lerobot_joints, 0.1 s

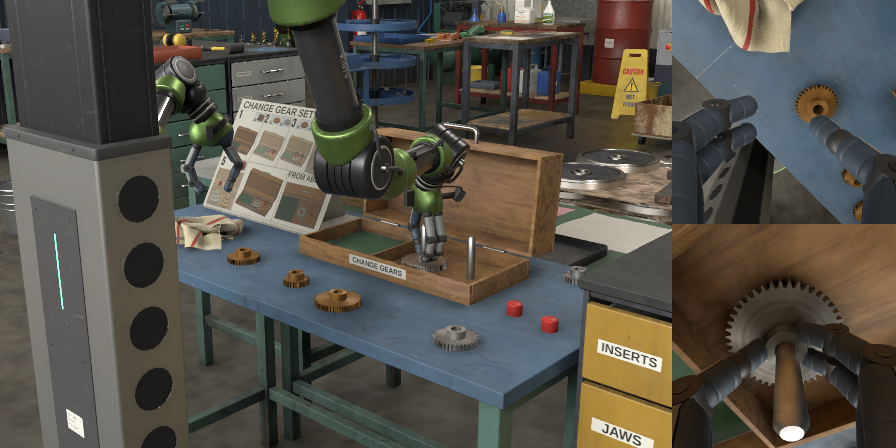R joints -13 19 71 33 -68 120, 594 -44 38, -1 -2 -100, -39 -92 2, 20, tips 0 -19 144, 12 17 146, -12 19 146. L joints 36 -11 126 40 -102 115, 369 346 156, 0 0 -100, 74 -68 0, 40, tips 0 29 146, 12 -28 146, -12 -28 146. Torso joints 681. Base. Camera -733 -1085 600, 69 67 -29, 69 -72 -1
{"right_j1.pos": -13.3, "right_j2.pos": 18.9, "right_j3.pos": 71.2, "right_j4.pos": 33.0, "right_j5.pos": -68.0, "right_j6.pos": 119.9, "right_grip.pos": 16, "right_thumb_x.pos": 0.0, "right_thumb_y.pos": -19.3, "right_thumb_z.pos": 144.5, "right_index_x.pos": 11.5, "right_index_y.pos": 17.0, "right_index_z.pos": 145.7, "right_middle_x.pos": -11.5, "right_middle_y.pos": 19.4, "right_middle_z.pos": 146.1, "left_j1.pos": 36.2, "left_j2.pos": -11.0, "left_j3.pos": 126.3, "left_j4.pos": 40.1, "left_j5.pos": -102.3, "left_j6.pos": 114.6, "left_grip.pos": 31, "left_thumb_x.pos": 0.0, "left_thumb_y.pos": 28.6, "left_thumb_z.pos": 145.7, "left_index_x.pos": 11.5, "left_index_y.pos": -28.2, "left_index_z.pos": 146.5, "left_middle_x.pos": -11.5, "left_middle_y.pos": -28.2, "left_middle_z.pos": 146.5, "t1.pos": 681.3, "forward.pos": 0.0, "left.pos": 0.0, "turn_left.pos": 0.0}

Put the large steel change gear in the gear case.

{"right_j1.pos": -13.3, "right_j2.pos": 18.9, "right_j3.pos": 70.7, "right_j4.pos": 33.2, "right_j5.pos": -67.7, "right_j6.pos": 119.7, "right_grip.pos": 5, "right_thumb_x.pos": 0.0, "right_thumb_y.pos": -18.3, "right_thumb_z.pos": 144.5, "right_index_x.pos": 11.5, "right_index_y.pos": 17.0, "right_index_z.pos": 146.7, "right_middle_x.pos": -11.5, "right_middle_y.pos": 19.4, "right_middle_z.pos": 147.1, "left_j1.pos": 32.0, "left_j2.pos": -13.4, "left_j3.pos": 127.5, "left_j4.pos": 39.6, "left_j5.pos": -100.8, "left_j6.pos": 114.7, "left_grip.pos": 32, "left_thumb_x.pos": 0.0, "left_thumb_y.pos": 28.8, "left_thumb_z.pos": 145.7, "left_index_x.pos": 11.5, "left_index_y.pos": -28.3, "left_index_z.pos": 147.1, "left_middle_x.pos": -11.5, "left_middle_y.pos": -28.3, "left_middle_z.pos": 147.1, "t1.pos": 681.4, "forward.pos": -0.2, "left.pos": 0.0, "turn_left.pos": 0.0}
